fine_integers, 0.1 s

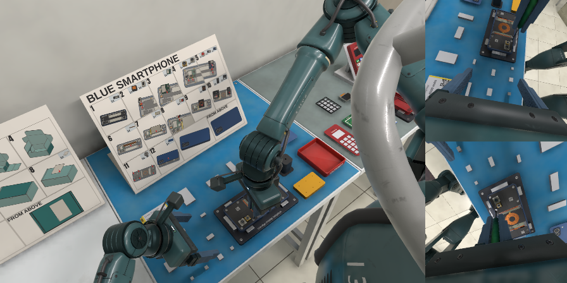R 335 -120 884, 0 0 -100, 90 -43 0, 12. L 401 8 866, -16 -62 -76, -97 25 0, 100. Base. Camera 151 191 1525, 46 -48 -75, -77 -64 -7
33505,-12012,88401,26522,16805,58,1223,40147,774,86634,15521,-19976,5659,10000,0,0,0

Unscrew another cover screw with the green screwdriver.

33505,-12013,88401,25368,18505,60,0,40151,758,86622,15518,-19973,5656,10000,8,0,1
